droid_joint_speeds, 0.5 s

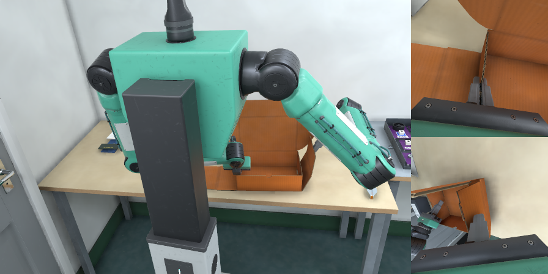R joints 4 42 -7 96 75 -93 2, 461 -363 142, -9 53 -84, 13 -83 -54, 0. L joints 15 8 -75 95 -19 -87 84, 400 -52 36, 57 9 -82, 15 -99 0, 3. Torso joints 824. Base. Camera -790 -344 925, 82 29 -50, 29 -95 -9

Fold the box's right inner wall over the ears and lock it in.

[0.02, -0.02, -0.19, 0.29, -0.36, 0.01, 0.34, 1.00, 0.00, 0.00, 0.00, 0.00, 0.00, 0.00, 0.00, 1.00, 0.000, 0.000, 0.000, 0.000]
